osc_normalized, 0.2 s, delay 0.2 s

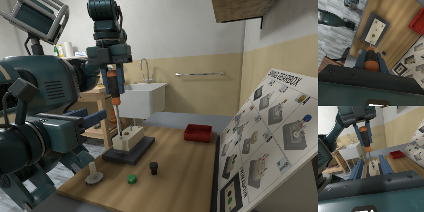R 411 -261 1050, 18 98 0, 98 -18 -1, 46. L 418 -145 1087, 0 3 -100, 100 7 1, 29. Base. Camera 641 -580 1159, -20 94 -26, 98 20 -6

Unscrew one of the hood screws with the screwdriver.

[0.000, 0.000, 0.000, 0.000, 0.000, 0.000, 0.16, 0.008, -0.003, 0.003, -0.002, 0.000, -0.680, 0.99, 0.000, 0.000, 0.000]
